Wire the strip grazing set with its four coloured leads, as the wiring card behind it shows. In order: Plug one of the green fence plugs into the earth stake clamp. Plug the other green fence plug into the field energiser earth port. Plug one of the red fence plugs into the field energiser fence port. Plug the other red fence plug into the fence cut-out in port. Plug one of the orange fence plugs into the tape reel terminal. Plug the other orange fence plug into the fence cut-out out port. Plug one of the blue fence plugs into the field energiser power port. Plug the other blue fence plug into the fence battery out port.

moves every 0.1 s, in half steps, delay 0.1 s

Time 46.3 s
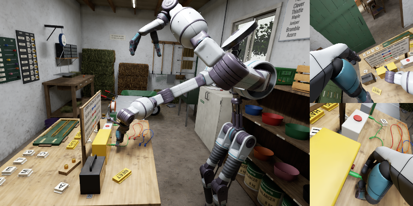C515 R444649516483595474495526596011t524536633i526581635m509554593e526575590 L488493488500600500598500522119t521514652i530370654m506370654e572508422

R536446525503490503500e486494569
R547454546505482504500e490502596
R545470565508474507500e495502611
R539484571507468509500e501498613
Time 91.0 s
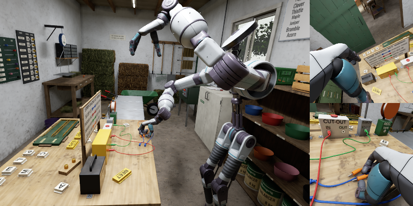C515 R487657572480593470417500556009t524538633i526580635m508554593e547572679 L488493488500600500598500522119t521514652i530370654m506370654e572508422

Ri501495500
Rt500502500i500495500
Rt500499500i500495500
Rt500501499i500497499
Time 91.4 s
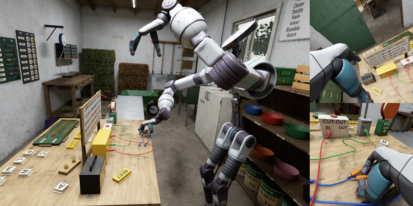C515 R487657572480593470417500556003t524541633i527575635m508554593e547572679 L488493489500600500598500522119t521514652i530370654m506370654e572508422

Rt501512494i502488494m500500497
Rt503523488i504480487m500499496
Rt504526486i505477486
Ri505477485m500500496
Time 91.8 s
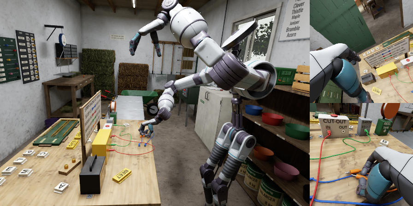C515 R487657572480593470417500556000t525545632i528571634m509554590e547572679 L488493488500600500598500522119t521514652i530370654m506370654e572508422

Rt503524486m500500496
Rt503525485i505476484m500500496
Ri505475484m500500496
hold
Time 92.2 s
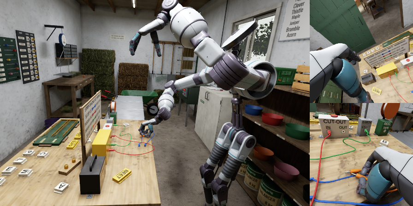C515 R487657572480593470417500556000t525545632i527571635m509554586e547572679 L488493488500600500598500522119t521514652i530370654m506370654e572508422

Rt503525485m500500496
Rt503526484i505474482m500500496
hold
R500498500m500501498
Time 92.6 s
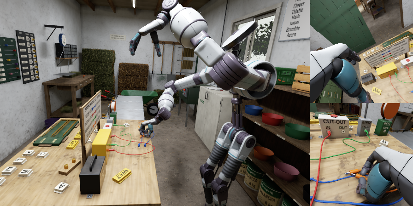C515 R487657572480593470417500556000t525546633i528571636m509554581e547572679 L488493488500600500598500522119t521514652i530370654m506370654e572508422

R500488500
R498476499m500502499
R498466499
R500460500e494480506
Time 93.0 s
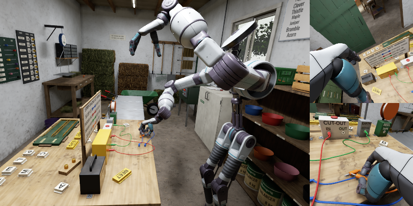C515 R487653572480593470417500556000t525546633i528571636m509555579e547571680 L488493488500600500598500522119t521514652i530370654m506370654e572508422

R501456498e494478506
R498464499e496484505
Re499492504
hold
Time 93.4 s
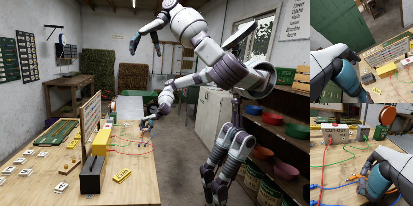C515 R487645572480593470417500556000t525546633i528571636m509556579e546567681 L488493488499600500598501522119t521514652i530370654m506370654e572508422

R500500500
R500498500
R494500511500502500500
R484502528500508500500
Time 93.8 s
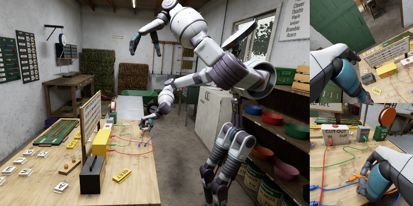C515 R487645572480593470417500556000t525546633i528571636m509556579e546567681 L488493488500600500598500522119t521514652i530370654m506370654e572508422

R473500546499512497500
R467500556499516497500e511484523
R466500560497520497500e510484520
R464500561499522497500e510488519
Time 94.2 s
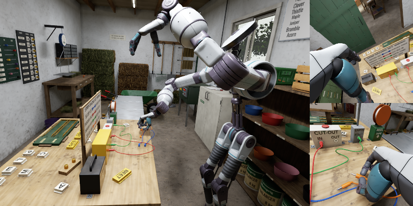C515 R481646582478593471423502564000t525546633i528571636m509556579e549565685 L488493488500600500598500522119t521514652i530370654m506370654e572508422

R464500560499524497500e510492514
R464500560499526497500e507492511
R466500560497528497500e505492510
R466500560497530497500e506494508
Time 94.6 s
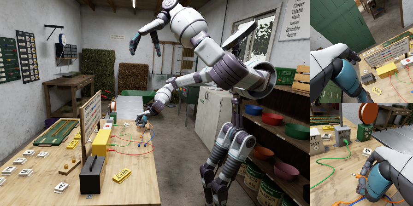C515 R475646593476593473434504575000t525546633i528571636m509556579e550563688 L488493488499600500598501522119t521514652i530370654m506370654e572508422

R464500560496530499500e504496506
R464500560496530499500e502496505
R466502560497530497500e501498504
R464500560499528497500e501498503
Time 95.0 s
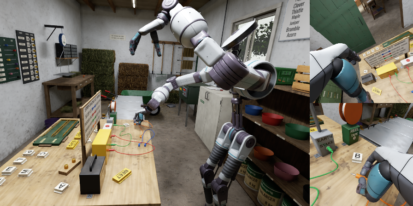C515 R467646607472593476453508588000t525546633i528571636m509556579e551562690 L488493488500600500598500522119t521514652i530370654m506370654e572508422

R464498561498528499500e501496503
R466500560496528499500e501496503
R466502560496526499500e501498503
R464498560498524499500e499496502
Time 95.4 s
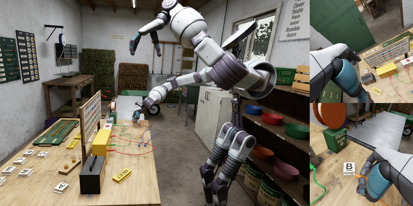C515 R459646620468593480472511595000t525546633i528571636m509556579e552561690 L488493488500600500598500522119t521514652i530370654m506370654e572508422

R464500560498522499500e499496502
R464500560498520499500e499496502
R466498556497516501500e501496503
R471500551497512501500e503494503
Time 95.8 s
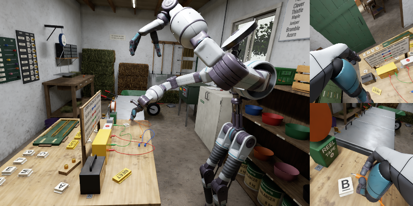C515 R452646631466593483486513598000t525546633i528571636m509556579e551561691 L488493488500600500598500522119t521514652i530370654m506370654e572508422

R480502538500508500500
R489500519
hold
hold
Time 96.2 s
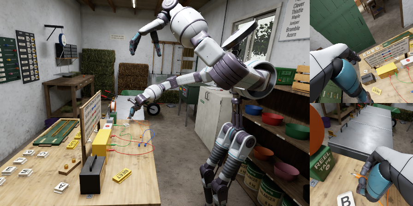C515 R448646639465592484492514599000t525546633i528571636m509556579e552560691 L488493489500600500598500522119t521514652i530370654m506370654e572508422

hold
R482504498
R461508497501500498500
R444512495
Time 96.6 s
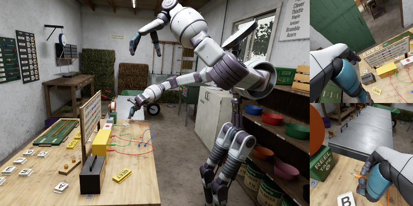C515 R445646639465592484492514599000t525546633i528571636m509556579e550561688 L488493489499600500598501522119t521514652i530370654m506370654e572508422

R438512495501498498500
R445512493
R453506494500500500500e473502467
R463502497
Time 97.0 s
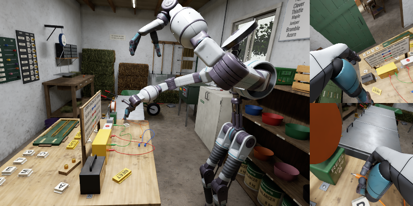C515 R435648638467593484491514599000t525546633i528571636m509556579e545563682 L487493488500600500598500522119t521514652i530370654m506370654e572508422

R471498498
R485500499
hold
hold
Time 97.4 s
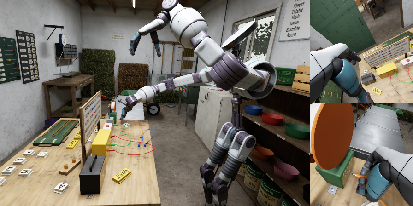C515 R429649638467593484491514599000t525546633i528571636m509556579e542563678 L488493488499600500598501522119t521514652i530370654m506370654e572508422

hold
R496500501
R491500501
R489500500
